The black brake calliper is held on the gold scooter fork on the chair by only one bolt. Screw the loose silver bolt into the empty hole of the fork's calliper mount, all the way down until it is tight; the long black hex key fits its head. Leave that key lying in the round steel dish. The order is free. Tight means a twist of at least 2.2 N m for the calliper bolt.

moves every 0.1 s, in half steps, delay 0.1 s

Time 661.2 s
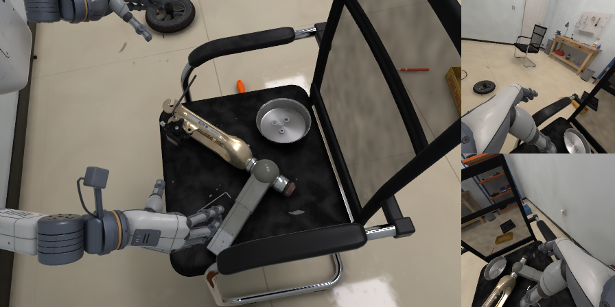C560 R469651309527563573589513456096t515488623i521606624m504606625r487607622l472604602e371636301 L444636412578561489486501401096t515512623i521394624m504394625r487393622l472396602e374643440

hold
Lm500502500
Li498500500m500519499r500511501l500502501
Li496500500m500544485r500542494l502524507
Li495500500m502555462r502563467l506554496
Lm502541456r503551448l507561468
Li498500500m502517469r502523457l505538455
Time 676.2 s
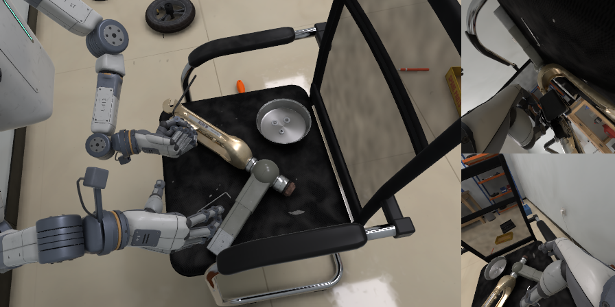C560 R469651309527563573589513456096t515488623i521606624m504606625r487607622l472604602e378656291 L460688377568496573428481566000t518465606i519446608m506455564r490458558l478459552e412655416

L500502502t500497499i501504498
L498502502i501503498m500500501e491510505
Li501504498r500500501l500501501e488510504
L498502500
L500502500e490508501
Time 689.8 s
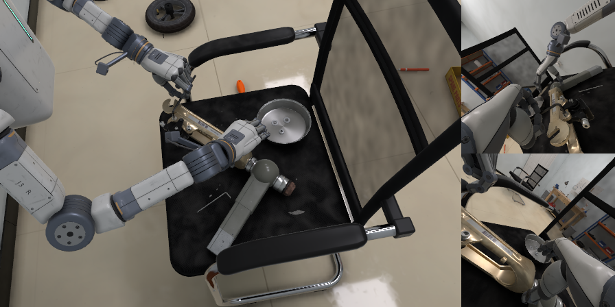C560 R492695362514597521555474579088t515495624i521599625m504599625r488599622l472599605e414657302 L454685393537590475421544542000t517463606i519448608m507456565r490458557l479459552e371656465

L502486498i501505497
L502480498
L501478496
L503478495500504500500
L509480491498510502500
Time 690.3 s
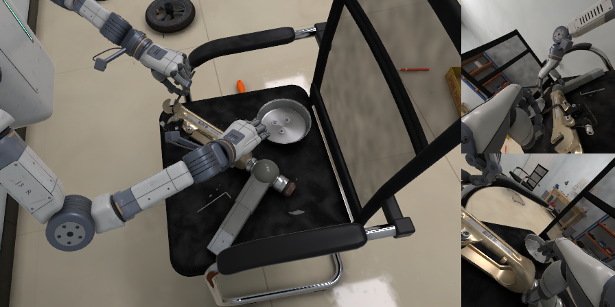C560 R492695362514597521555474579088t515495624i521599625m504599625r488599622l472599605e414657302 L454681392537589475421544542000t517463606i519448608m507456565r490458557l479459552e373655465

L514488484498520502500
L517496477498530502500
L521500477496536503500t501496498
L521500477497536505500
L521500477497536505500
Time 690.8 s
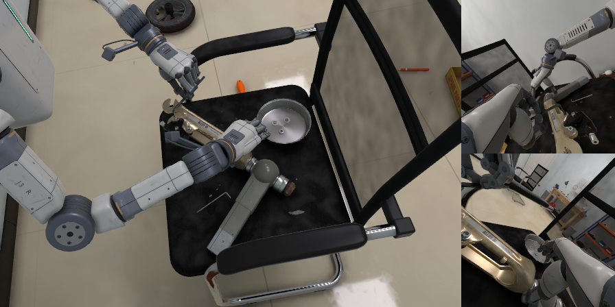C560 R492695362514597521555474579088t515495624i521599625m504599625r488599622l472599605e414657302 L458679387527590465432543559000t518463606i519448608m507456565r490458557l479459552e386647470

L519502477496534503500
L520502481496528503500e566444499
L520502485499524504500e549466489
L516502486499522504500e534492481
L518502481498528502500e526516470
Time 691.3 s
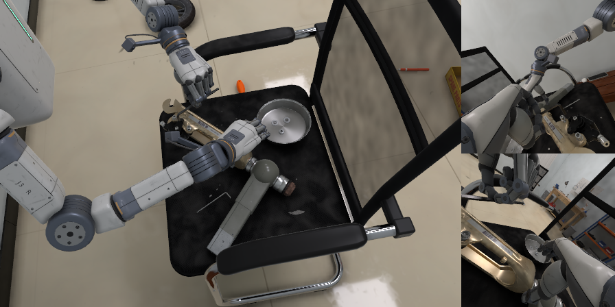C560 R492695362514597521555474579088t515495624i521599625m504599625r488599622l472599605e414657302 L463680382512590458449542575000t518463606i519448608m507456565r490458557l479459552e405633471

L519502477496532503500e526528456
L519502475495534505500
L519502475497534505500
L519504475496536503500
L519506477496534503500
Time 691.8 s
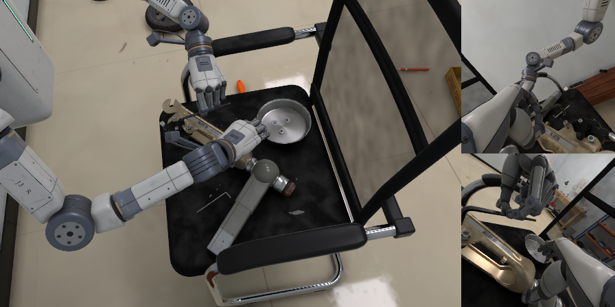C560 R492695362514597521555474579088t515495624i521599625m504599625r488599622l472599605e414657302 L468681376495588453472544586000t518463606i519448608m507456565r490458557l479459552e413638459

L512510484498522502500
L505514493500512502500
L502510498500504500500
L502504500
hold
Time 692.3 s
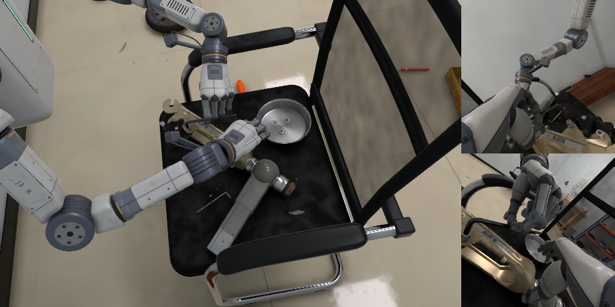C560 R492695362514597521555474579088t515495624i521599625m504599625r488599622l472599605e414657302 L470683373487587453485545588000t518463606i519448608m507456565r490458557l479459552e420639447

hold
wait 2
L501504504500502502500
L501506506
L501508508502504502500
L499508508
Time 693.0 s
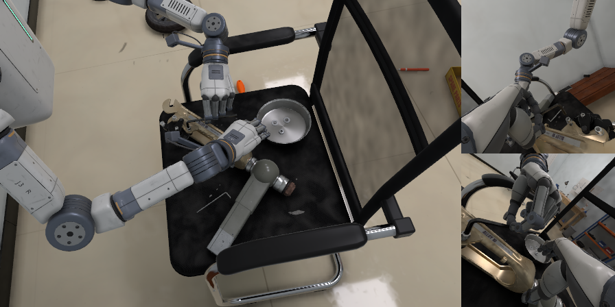C560 R492695362514597521555474579088t515495624i521599625m504599625r488599622l472599605e414657302 L470684374485587453485545588000t518463606i519448608m507456565r490458557l479459552e420639447

L501506506500502502500
L500506502
L500506500
hold
L500504500
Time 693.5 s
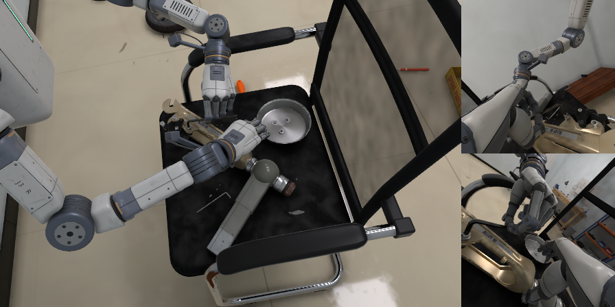C560 R492695362514597521555474579088t515495624i521599625m504599625r488599622l472599605e414657302 L470686375484587454486544589000t518463606i519448608m507456565r490458557l479459552e421639445

L500506500500498500500
L501504504502492500500
L501502508502490498500
L501504504500498498500
L502504498500508502500
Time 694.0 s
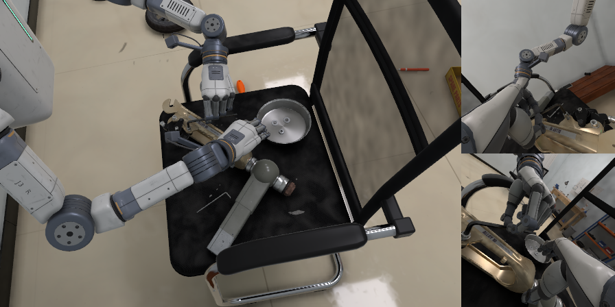C560 R492695362514597521555474579088t515495624i521599625m504599625r488599622l472599605e414657302 L470686376487588454483544588000t518463606i519448608m507456565r490458557l479459552e419640447

L503504492500516502500
L501504492498514502500
L502504500500502500500
L501502506502492498500
L501502510502486498500
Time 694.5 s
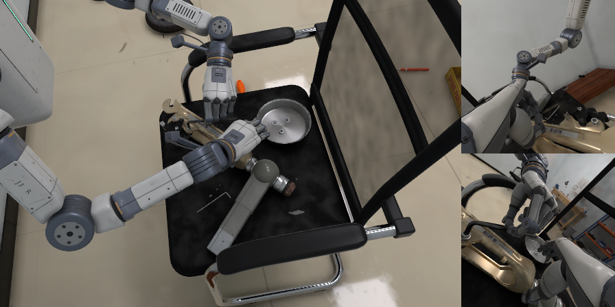C560 R492695362514597521555474579088t515495624i521599625m504599625r488599622l472599605e414657302 L470687375483587455488544589000t518463606i519448608m507456565r490458557l479459552e422639442

L501502510502486498500
L501502504500494500500
L500502498498504502500
L499504494498512502500
L499504494500512500500
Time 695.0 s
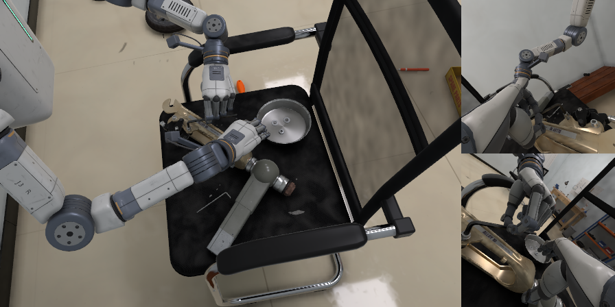C560 R492695362514597521555474579088t515495624i521599625m504599625r488599622l472599605e414657302 L470687376485587454485544588000t518463606i519448608m507456565r490458557l479459552e420640446

L498504498502504498500
L498502502501498494500e496498517
L496502503501498492500
L498502502501500492500
L498502500501500494500
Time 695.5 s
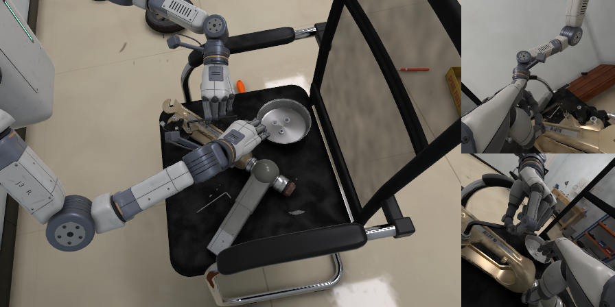C560 R492695362514597521555474579088t515495624i521599625m504599625r488599622l472599605e414658302 L470687375488588455489544589000t518463606i519448608m507456565r490458557l479459552e421639446

L498502500501500496500
hold
hold
L500504500500500498500
L500504500499502496500
L500504502
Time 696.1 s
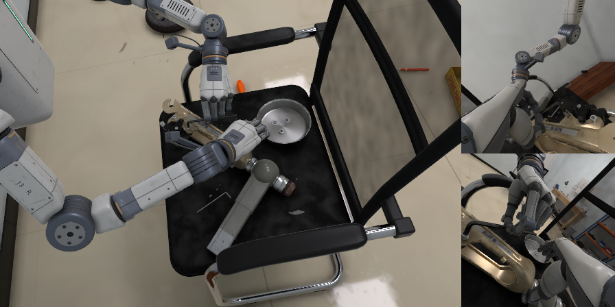C560 R492695362514597521555474579088t515495624i521599625m504599625r488599622l472599605e414657302 L470687376491589455490544589000t518463606i519448608m507456565r490458557l479459552e420640448

L500504502502500498500
L500504502501500496500
hold
L498506500499500496500
L498506500501500496500
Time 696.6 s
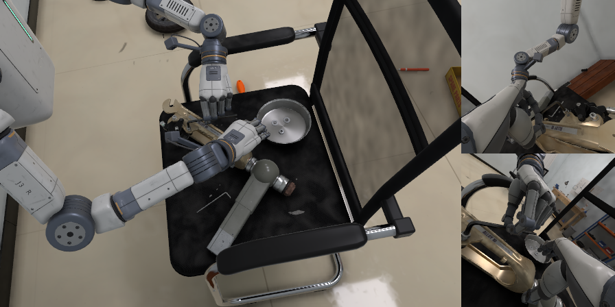C560 R492695362514597521555474579088t515495624i521599625m504599625r488599622l472599605e414657302 L470687376493589456492544590000t519463606i519448608m507456565r490458557l479459552e420640448

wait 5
Lt500498499i500502499
Lt500501500i500501500
Lt500502500i500498500
Lt500505501i500496500
Lt500509501i499487500m500500502r500500502l500501502
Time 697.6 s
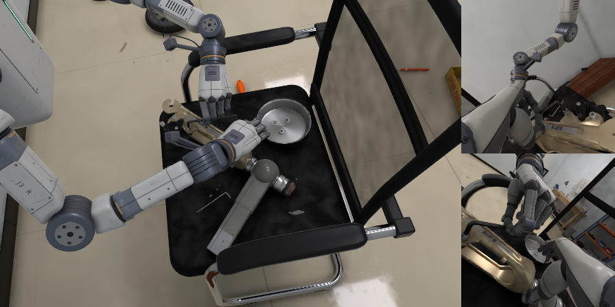C560 R492695362514597521555474579088t515495624i521599625m504599625r488599622l472599605e414657302 L470687376494590456493543590000t518464606i519447607m507456565r490458557l479459552e419640449

Lt499506500i498487500m500501506r500502503l500502503
Lt499503500i498491500m500501507r500503504l501502503
Li499498500m500500506r500501503l501502503
Li500501500r500500502l501501503
Lm499500502r500500502l500500502
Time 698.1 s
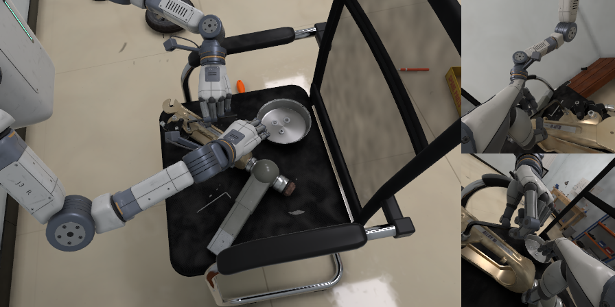C560 R492695362514597521555474579088t515495624i521599625m504599625r488599622l472599605e414657302 L470687376494590456493543590011t518471606i517434607m507457572r490460562l479461556e419640449

Lr500500502l500500502
Lm500500501r500500502
Lr500500502l500500502
L500494502r500500502
L501482508
L504468512500500498500
L503454510
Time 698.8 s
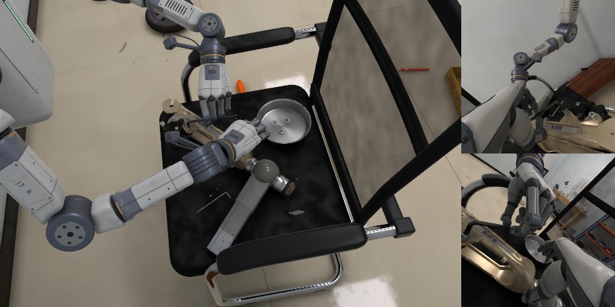C560 R492695362514597521555474579088t515495624i521599625m504599625r488599622l472599605e414657302 L470686376494590456493543590010t518471606i518435607m506457574r490460566l478461560e419639450

L505438507
L506422503e511462521
L504434501
L502470500
hold
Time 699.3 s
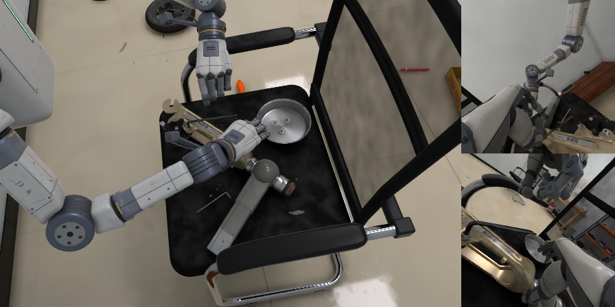C560 R492695362514597521555474579088t515495624i521599625m504599625r488599622l472599605e414657302 L472669378495590456493543590010t517471606i518435607m507457574r490460566l478461560e421632455

L500500500
hold
Lt504498501i500498501m500500501
Lt524486502i498482509m499500514r500501505l501500501
Lt542469495i500455509m497471546r499491535l500500514
Lt543453482i503433492m497418544r494449554l493477540
